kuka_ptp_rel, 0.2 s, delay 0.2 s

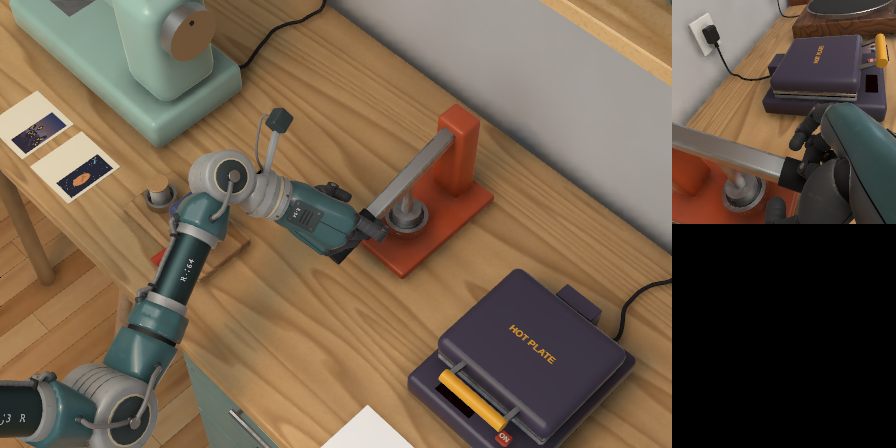R joints 38 13 -25 78 -26 -83 122, 721 -232 115, 74 -1 -68, 0 -100 1, 31, tips 16 16 107, 16 79 108, 6 44 74, -10 40 65, -21 39 59. Torso joints 676. Camera 99 -851 1378, 38 41 -83, 72 -70 -2

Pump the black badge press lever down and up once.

PTP_REL {A1 0.31, A2 -0.01, A3 0.16, A4 0.84, A5 0.37, A6 -1.22, A7 -1.15}
GRIP(36.1)
SET_thumb({thumb_x -0.9, thumb_y -5.3, thumb_z 7.8})
SET_index({index_x -1.0, index_y 5.1, index_z 8.0})
SET_ring({ring_x 0.0, ring_y -1.3, ring_z 0.1})
